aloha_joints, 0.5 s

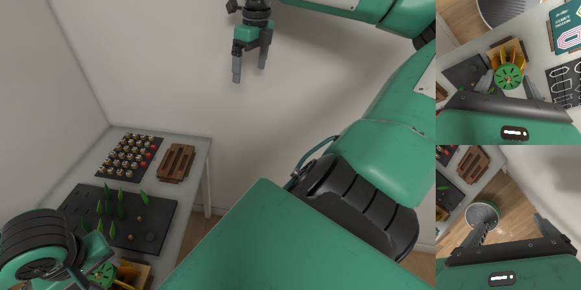R joints 15 111 -1 110 114 -97 19, 410 -527 402, 0 0 -100, 0 -100 0, 110. L joints 77 26 -89 130 78 -94 -79, 366 42 149, 0 0 -100, 4 100 0, 67. Torso joints 688. Base. Camera 109 -62 655, 47 -52 -71, -74 -67 0
[1.346, 0.454, -1.561, 2.264, 1.360, -1.633, -1.378, 0.61, 0.261, 1.930, -0.015, 1.921, 1.989, -1.684, 0.324, 1.00, 0.688, 0.000, 0.000, 0.000]

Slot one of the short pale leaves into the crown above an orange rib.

[1.405, 0.445, -1.498, 2.263, 1.459, -1.669, -1.408, 0.61, 0.262, 1.930, -0.016, 1.921, 1.988, -1.685, 0.324, 1.00, 0.688, 0.000, 0.000, 0.000]
